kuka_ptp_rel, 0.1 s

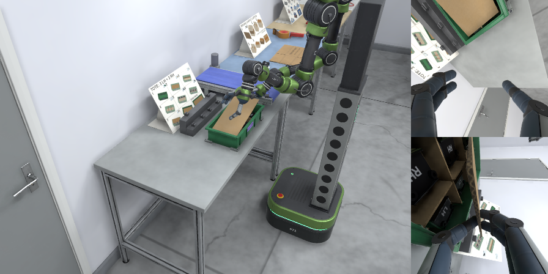R joints -45 -5 87 4 -41 -18, 449 189 1004, 55 82 -16, -2 20 98, 0, tips 0 -8 144, 12 7 146, -12 7 146. L joints 55 1 123 -17 -97 -88, 367 585 1150, 58 14 -80, -68 63 -38, 82, tips 0 50 146, 12 -49 147, -12 -49 147. Torso joints 828. Base. Camera -273 1915 2032, 41 -70 -58, -87 -50 -1

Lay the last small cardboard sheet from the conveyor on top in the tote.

R: PTP_REL {A1 -0.83, A2 1.03, A3 0.53, A4 -2.31, A5 -5.31, A6 1.58}
L: GRIP(81.3)
